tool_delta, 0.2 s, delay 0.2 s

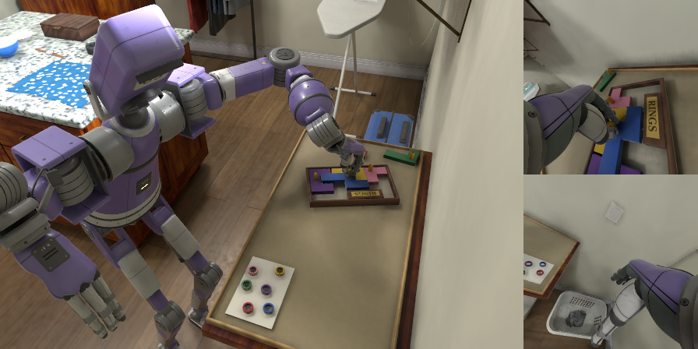R -297 555 339, 0 100 0, 81 0 -59, 96, tips 15 -12 123, 21 106 124, 4 106 125, -13 107 122. L 226 795 886, 1 100 2, -81 2 -58, 5, tips 15 -36 124, 24 -54 125, 6 -57 125, -10 -43 56. Base. Camera 854, -3 67 74, 100 5 0

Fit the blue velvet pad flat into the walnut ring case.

R500500500 L500500509500500500495t501491497i499505498m500504499r500501500 B500500500
